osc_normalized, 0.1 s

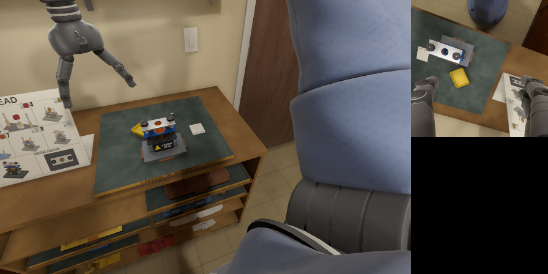R 694 -67 314, 0 0 -100, 0 100 0, 152, tips 0 -92 177, 15 90 178, -15 90 178. Base. Camera 124 -50 588, 58 -41 -70, -57 -82 0

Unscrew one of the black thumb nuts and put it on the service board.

[-0.009, -0.010, 0.003, 0.000, 0.000, 0.000, -1.00, 0.000, 0.000, 0.000, 0.000, 0.000, 0.000, 0.000, 0.000, 0.000, 0.000, 0.000, 0.000]
